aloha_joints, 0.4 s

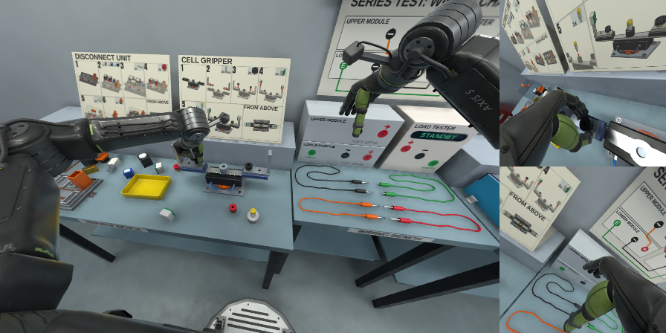R joints 96 41 -64 94 -112 95 -133, 555 -199 302, 0 0 -100, 100 0 0, 96, tips 15 -12 123, 21 106 124, 4 106 125, -13 107 122, -28 104 102. L joints 98 46 -100 103 59 -95 107, 530 271 122, 0 -1 -100, -64 -77 1, 31, tips 15 -24 124, 24 -70 126, 6 -69 125, -10 -40 66, -21 -39 59. Torso joints 409. Base. Camera 105 12 532, 71 10 -70, 15 -99 0
[1.705, 0.808, -1.741, 1.806, 1.033, -1.661, 1.861, 0.32, 0.015, -0.024, 0.124, 0.024, -0.070, 0.126, 0.006, -0.069, 0.125, -0.010, -0.040, 0.066, -0.021, -0.039, 0.059, 1.683, 0.716, -1.125, 1.637, -1.960, 1.666, -2.330, 1.00, 0.015, -0.012, 0.123, 0.021, 0.106, 0.124, 0.004, 0.106, 0.125, -0.013, 0.107, 0.122, -0.028, 0.104, 0.102, 0.409, 0.000, 0.000, 0.000]

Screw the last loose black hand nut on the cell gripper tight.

[1.813, 0.522, -1.956, 1.403, 1.465, -1.889, 2.520, 0.28, 0.015, -0.023, 0.124, 0.024, -0.064, 0.125, 0.006, -0.065, 0.125, -0.010, -0.040, 0.066, -0.021, -0.039, 0.059, 1.685, 0.716, -1.124, 1.638, -1.959, 1.668, -2.330, 1.00, 0.015, -0.012, 0.123, 0.021, 0.106, 0.124, 0.004, 0.106, 0.125, -0.013, 0.107, 0.122, -0.028, 0.104, 0.102, 0.408, 0.000, 0.000, 0.000]
